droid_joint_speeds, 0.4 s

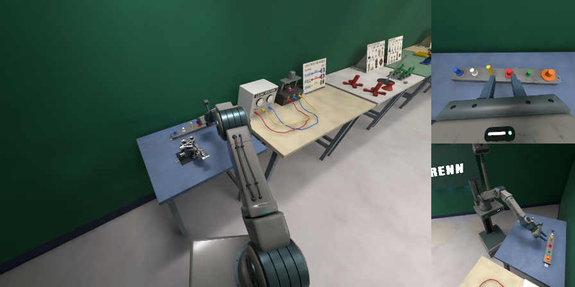R joints -11 61 -7 65 78 26 92, 853 181 902, 63 44 -64, 56 -83 -2, 34. Torso joints 512. Camera 5 144 1526, 71 -5 -70, -7 -100 0

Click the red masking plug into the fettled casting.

[0.03, 0.21, 0.03, -0.30, 0.04, -0.05, -0.03, 0.69, 0.000]
